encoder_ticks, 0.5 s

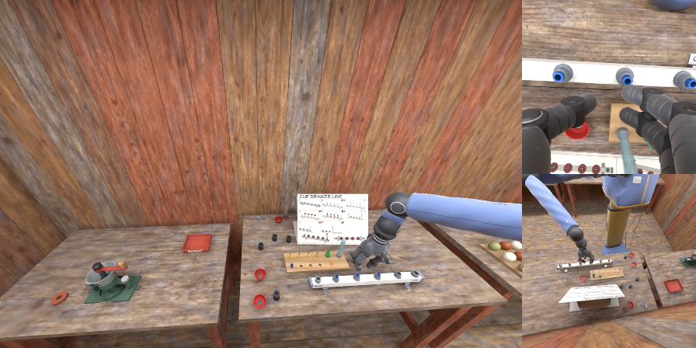R joints 95 86 -118 115 -66 -8 37, 510 -604 123, 4 4 -100, 17 98 4, 28, tips 0 -26 177, 15 24 178, -15 24 178. Torso joints 894. Base. Camera 141 -32 886, 85 -20 -49, -23 -97 -1
3132,3028,708,3359,1292,1951,2468,28,0,-26,177,15,24,178,-15,24,178,894,0,0,2048

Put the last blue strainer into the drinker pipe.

3135,2839,663,3386,1321,1927,2677,28,0,-26,176,15,25,178,-15,24,178,894,0,0,2047
